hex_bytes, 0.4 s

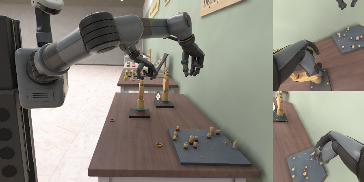R 236 114 854, 0 100 1, 81 0 59, 22, tips 17 27 123, 25 66 125, 6 66 124, -13 40 67. L 61 187 1051, 4 98 -20, -98 0 -19, 18, tips 17 -23 107, 26 -70 109, 6 -44 75, -13 -41 66. Base. Camera 1156, 1 23 97, 100 -3 0

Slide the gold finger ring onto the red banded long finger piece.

800800800800800800C4A800800800800800800800800800800800800B97819ABD7D67FE8ABCFB800800800800800800800800800800800800800800800
